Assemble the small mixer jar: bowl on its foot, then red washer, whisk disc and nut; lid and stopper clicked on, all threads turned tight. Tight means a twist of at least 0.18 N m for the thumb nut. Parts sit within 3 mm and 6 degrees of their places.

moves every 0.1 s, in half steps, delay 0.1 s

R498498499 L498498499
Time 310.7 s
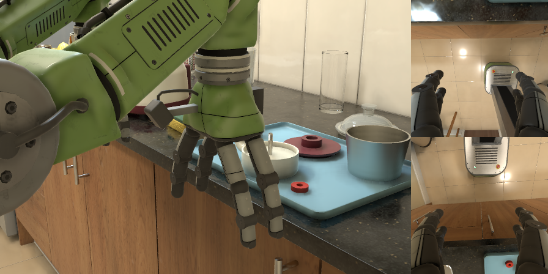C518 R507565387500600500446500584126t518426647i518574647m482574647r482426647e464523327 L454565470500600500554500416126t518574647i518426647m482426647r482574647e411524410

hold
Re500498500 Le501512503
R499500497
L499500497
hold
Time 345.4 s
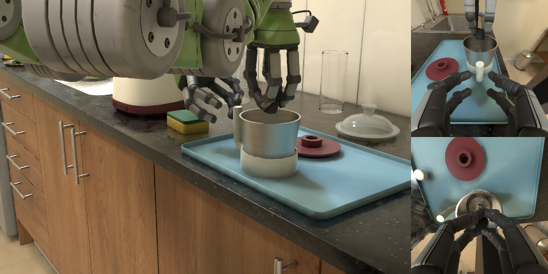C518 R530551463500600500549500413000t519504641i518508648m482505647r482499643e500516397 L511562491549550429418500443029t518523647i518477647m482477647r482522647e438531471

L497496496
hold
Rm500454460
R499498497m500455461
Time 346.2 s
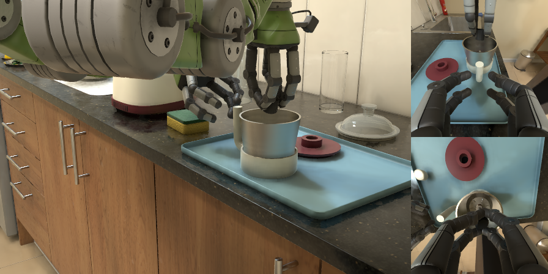C518 R530552463500600500549500413000t519503642i518507647m482504647r482499644e500517397 L511562490549550429418500443029t518523647i518477647m482477647r482522647e438532470

R501546498 L522512467
R499542497501500498500 L520512470
R499534497 L515510476
R499526497 L510506481
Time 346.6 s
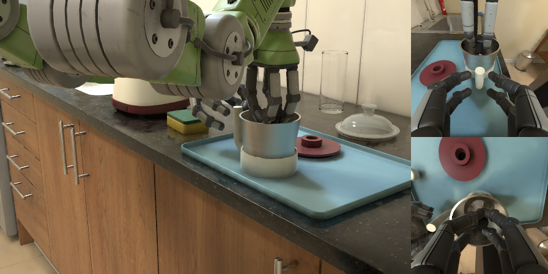C518 R530561463500600500549500413000t519503642i518507647m482505648r482499643e500525397 L515565484549550428417500444029t518523647i518477647m482477647r482522647e439534467

R499518497t499527479i500451454m500450452r500542462
R499508497t499530475i500448446m500447444r500545455
Rt499531472i500447442m500446440r500547451 L501498498
Rt499532471i500446440m500446438r500547450
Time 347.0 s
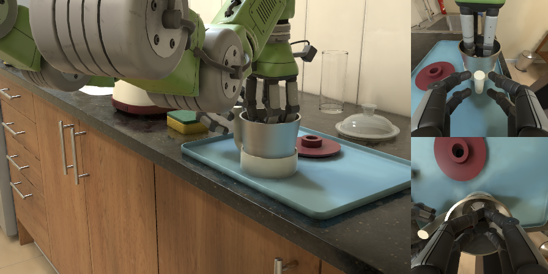C518 R530564463500600500549500413000t519504641i518508648m482506648r482499643e500526396 L516566483549550429417500443029t518523647i518477647m482477647r482522647e439535466

Ri500445439m500445437r500547449
Rt499532471i500445438m500445436r500547448
R499498497500526500500 Lt500495500i500505500m500505500r500495500
R499498497500572500500
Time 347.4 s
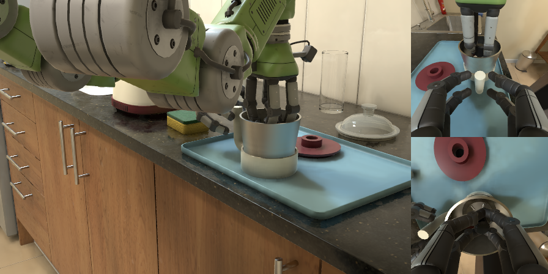C518 R530564463500600500548500412000t519505641i518510648m482506648r482499643e500526396 L516565483549550429418500443029t518523647i518477647m482477647r482522647e439535466

R500498500502604501500t499531472 Lt500495500i500506500m500506500r500494500
R500500500502616501500 Lt500495500i500506500m500506500r500494500
R499500497500616500500 Lt500495500i500506500m500506500r500494500
R499498497500618500500 Lt500495500i500506500m500506500r500494500
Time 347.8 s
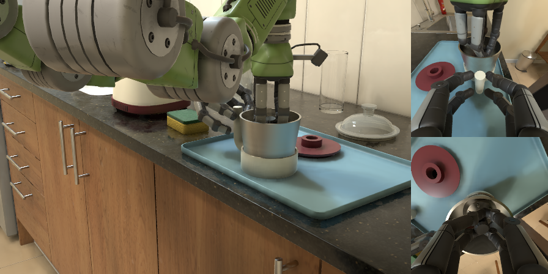C518 R530564463500600500475500403000t519505641i518510648m482506648r482500643e499521395 L516565483549550429417500443016t518516647i518484647m482484647r482516647e439535466

R499498497501618498500 Lt500495500i500505500m500505500r500495500
R499498497501616498500 Lt500498499i500505498m500504498r500496498
R499500497502616501500 Lt500496498i500507497m500506497r500494497
R498500499502616501500e502494501 Lt500495497i500509495m500507496r500493496
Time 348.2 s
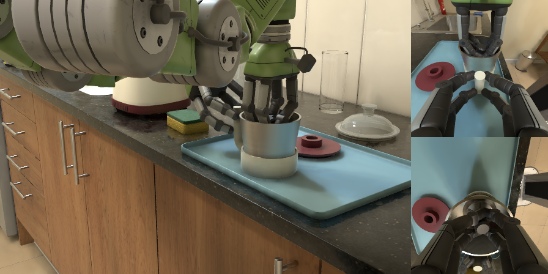C518 R530564463500600500410500456000t519505641i518510648m482506648r482500643e498516394 L516565483549550429417500444010t518513647i518488647m482489646r482511646e439535466

R498500499500618500500e501504503
R498498499500616500500e501504503
R499498497500618500500e502500501 Li500508497m500505498
R499500497500618500500e502502501
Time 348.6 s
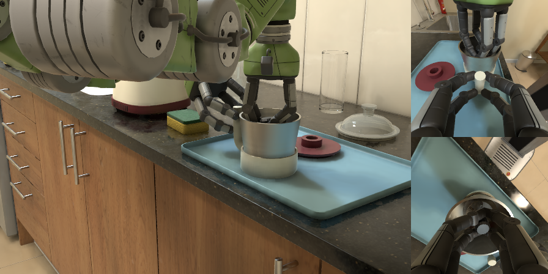C518 R530564463500600500408500539000t519505641i518510648m482506648r482500643e499517394 L517566483549550429418500443008t518513646i518488646m482490645r482511646e439535466

R499500497502618501500e502500501
R499498497502616501500e502498501
R499498497500618500500e501500503
R498498499500618500500e501502503
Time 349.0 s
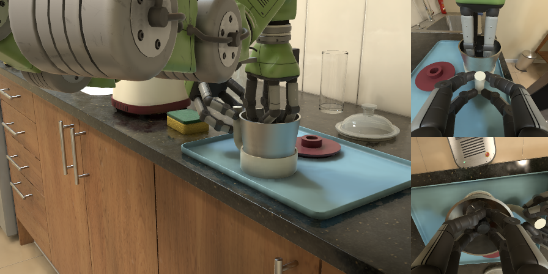C518 R530564463500600500470500595000t519505641i518510648m482506648r482500643e499517394 L516566483549550429417500444008t518513646i518488646m482490645r482511646e439535466

R498500499500618500500e502500501
R499498497502618501500e500500500
R499498497502618501500e500502500
R499500497500618500500e500500500
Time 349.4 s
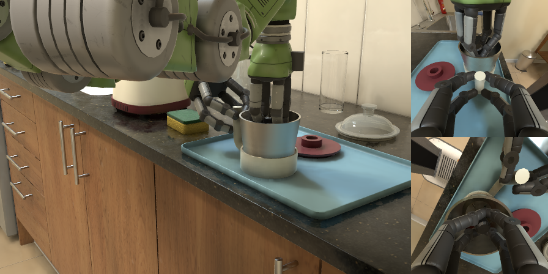C518 R530564463500600500553500585000t519505641i518510648m482506648r482500643e499517394 L516566483549550429418500443008t518513646i518488646m482490645r482511646e439535466

R498500499500616500500e501500503
R498498499501618498500e499500502
R499498497501618498500t499527476i500446444m500447443r500544455e500500500
R499498497500618500500t499511491i500462472m500464472r500527480e502500501
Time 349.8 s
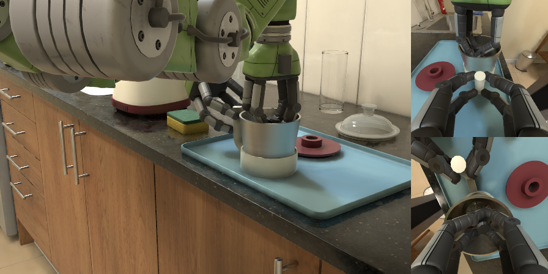C518 R530564463500600500599500515000t519505641i518510648m482506648r482500643e498517394 L516566483549550429418500443008t518512646i518488646m482490645r482511646e439535466

R498500499502618501500t499490503i500492494m500495494r500499499
R498500499500616500500t499481506i500505499m500508499r500487504e500494500
R499498497500566500500r500487504
R499498497500474500500r500488504
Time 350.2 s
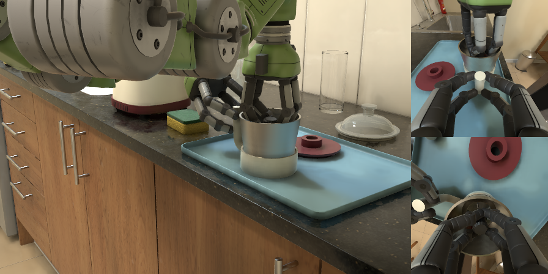C518 R530564463500600500578500437000t519494643i518510647m482510646r482494644e499516394 L516566483549550429418500443008t518512646i518488646m482490645r482511646e439535466

R499498497500408500500t500494502m500503500r500492502
R498500499500386500500t500497501r500494501
R498500499500382500500
R499498497500382500500e503526506 Le501498503
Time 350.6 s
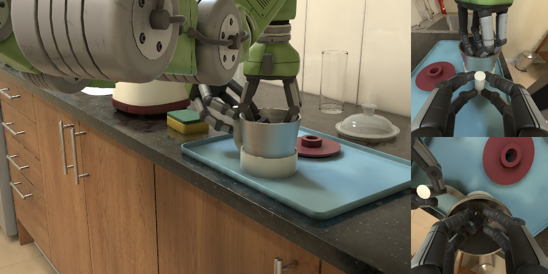C518 R530564463500600500600500495013t518485647i518514647m482514647r482485647e499519395 L516566483549550429418500443008t518512646i518488646m482490645r482511646e439535466

R499498497500382500500
R499500497500382500500r500499500
R499500497500384500500e501502503
R499500497500382500500t500501500r500501500
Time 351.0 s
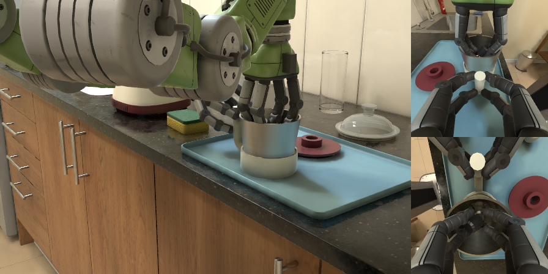C518 R530564463500600500568500573014t518484647i518514647m482514646r482484647e499523395 L516566483549550429418500443008t518512646i518488646m482490645r482511646e439535466

R499500497500382500500e504498502
R499500497500384500500i500501499e504498502
R499500497498384499500t500501500
R499500497498382499500i500501500r500501500e501500503 Le501502503
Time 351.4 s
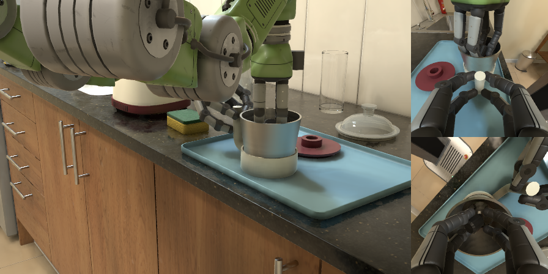C518 R530564463500600500490500599013t518485647i518514646m482514646r482485647e499523395 L516566483549550429418500443008t518512646i518488646m482490645r482511646e439534466

R499498497500380500500e504496502
R499498497500382500500e504498502 Lt500494497i500509496m500504499r500494498
R499498497500382500500e503500504
R498498499500382500500e503502504
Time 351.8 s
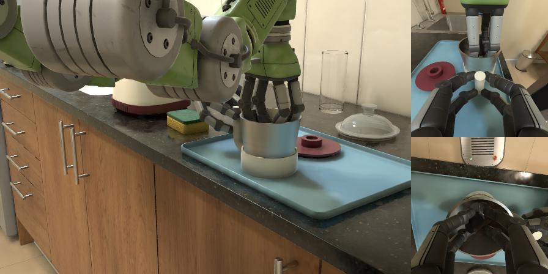C518 R530564463500600500417500556013t518486647i518514647m482514646r482486647e499523395 L516566483549550429418500443008t518512646i518488646m482490646r482511646e439535466

R498500499500382500500e503502504
R499500497500384500500e502498501
R499498497500382500500e502498501
R499498497501382498500e502500501
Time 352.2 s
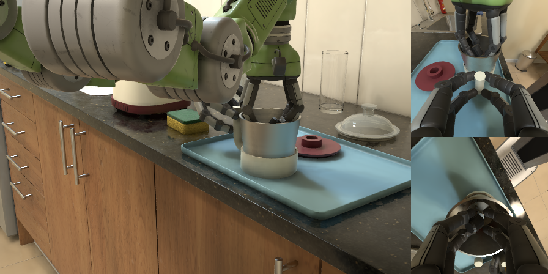C518 R530564463499600500403499474013t518486647i518514647m482514646r482486647e499523395 L516566483549550429418500443008t518512646i518488646m482490646r482511646e439534466

R498498499501382498500
R499498497500382500500e501500503 Le501502503
R499500497500382500500e502496501
R499498497500384500500
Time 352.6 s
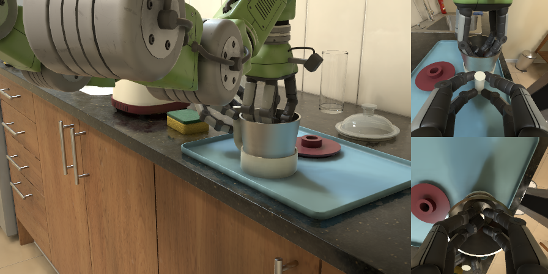C518 R530564463500600500458500409013t518486647i518515647m482514646r482486647e499523395 L516566483549550429418500443008t518512646i518488646m482490646r482511646e439535466

R499498497500384500500t500506500i500495500m500495500r500505500
R498498499500382500500
R499500497500408500500t500506500i500495500r500506500
R499500497501454498500t500506500i500495500m500495500r500506500
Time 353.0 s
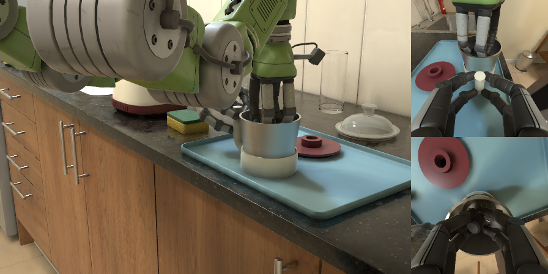C518 R530564463500600500539500408004t518491647i518511647m482510647r482489647e500526396 L516566483549550429418500443008t518512646i518488646m482490646r482511646e439535466

Ri500495500m500495500r500506500
Ri500495500m500495500r500501500
Rt500510495i500487494m500487494r500514493
Rt500526484i500465477m500466477r500535476
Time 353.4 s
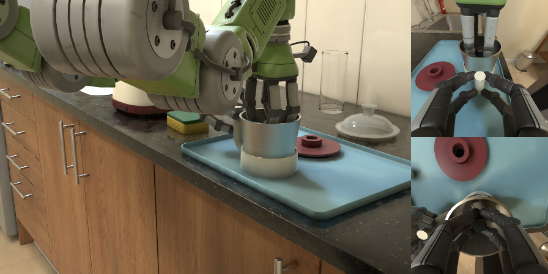C518 R530564463500600500549500413000t519494648i518508648m482507647r482492648e500527396 L516566483549550429418500443008t518512646i518488646m482490646r482511646e439535466

Rt500537472i500452457m500454458r500549457
Rt500535474i500454460m500456461r500546460
R499498497t499532476i500456463m500457464r500544463
Rt499532476
Rt499533475i500455461m500456462r500544461
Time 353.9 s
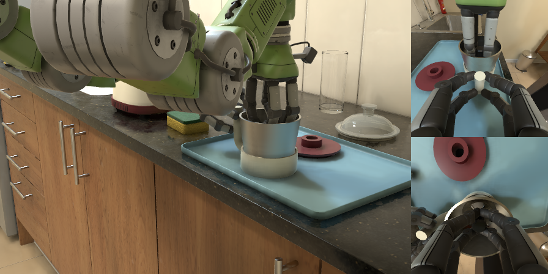C518 R530564463500600500549500413000t519497646i518506646m482504645r482497645e499527396 L516566483549550429418500443008t518512646i518488646m482489646r482511646e439535466

Rt499533474i500454459m500456461r500544460
R499498497500508500500t499534473i500453458m500455460r500545459
R499498497500548500500t499535472i500452456m500454458r500546457
R499498497500592500500t500536471i500452454m500453456r500547455
R499498497500612500500t500537468i500450450m500451452r500549451
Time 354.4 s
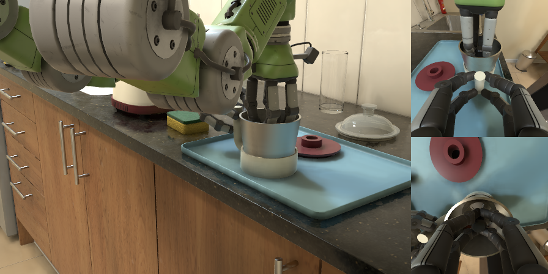C518 R530564463500600500527500404000t519497646i518506646m482505645r482496645e499525396 L516566483549550429418500443008t518512646i518488646m482489646r482511646e439535466

R499498497502616501500t500540464i500448443m500449445r500551444
R499498497502618501500t499540463i500447441m500449443r500551442
R499498497500616500500
R501498498500618500500t499540463 Li500510496r500495499
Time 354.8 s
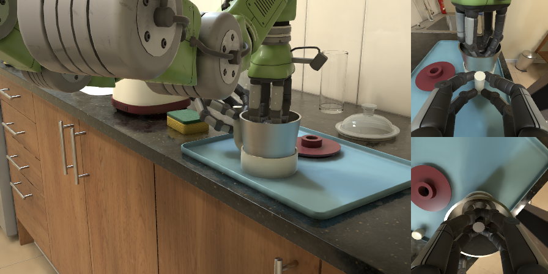C518 R530564463500600500445500416000t519498645i518506646m482505645r482496645e499520394 L516566483549550429418500443008t518512646i518488646m482489646r482511646e439535466

R501498498501618498500t499538466i500447442
R499498497501616498500e500490500
R499498497500616500500t499536468i500446441e501498503 Li500510495m500505498r500494498
R499498497500618500500e501500503 Lt500493497i500512494m500506497r500493497
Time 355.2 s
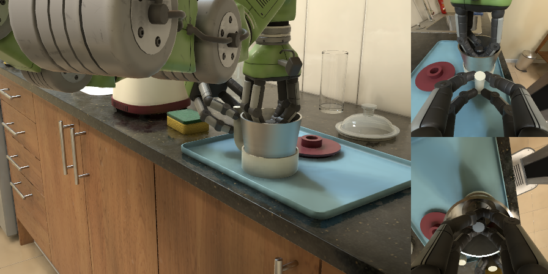C518 R530564463500600500401500487000t519501642i518507646m482505645r482496645e498517394 L517566483549550429418500443008t519512646i518488646m482489646r482510646e439535466

R499498497500618500500e501502503 Lt500492497i500513494m500508497r500492497
R499498497500618500500 Li500514494
R500498496500618500500e502496501
R500500496500618500500i500445440e502504501
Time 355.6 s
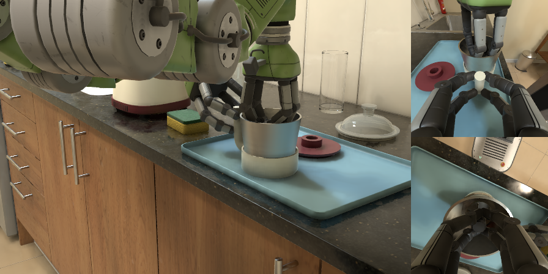C518 R530564463500600500426500567000t519501642i518508647m482505645r482497645e498516394 L517566483549550429418500443007t519512646i518489646m482490646r482510646e439535466

R500500496502618501500e502504501 Le501496503
R499498497502616501500e500500500
R499498497500616500500e502502501
R499500497500618500500e501502503
